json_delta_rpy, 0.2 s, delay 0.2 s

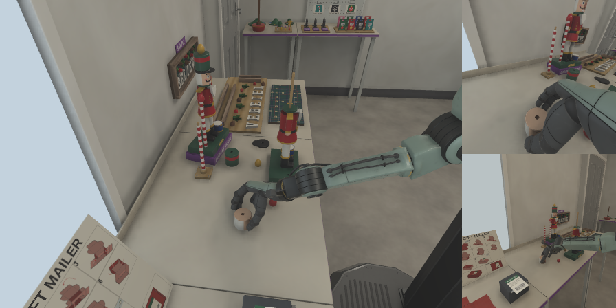R 610 65 39, 40 30 -87, 61 -79 0, 69, tips 19 12 149, 31 101 150, 8 101 150, -13 49 80. Base. Camera 500 655 739, 19 -77 -61, -98 -21 -3

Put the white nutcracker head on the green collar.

{"arm": {"grip": 0.54, "thumb": {"thumb_x": -0.1, "thumb_y": 4.8, "thumb_z": 0.0}, "index": {"index_x": 0.2, "index_y": -4.3, "index_z": -0.1}, "middle": {"middle_x": -0.1, "middle_y": -4.9, "middle_z": 0.0}}}
